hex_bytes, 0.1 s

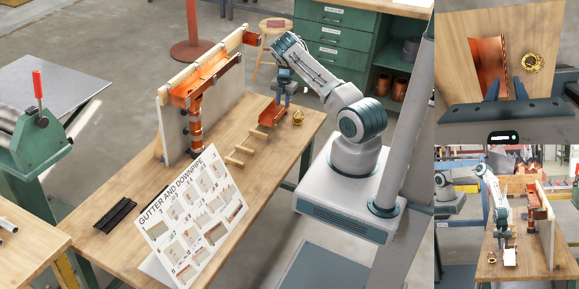R 261 1109 1626, 0 100 0, 85 0 -53, 30. Base. Camera 1211, -2 64 77, 100 4 0

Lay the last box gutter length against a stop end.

7F47FC86E800800800B99800800800
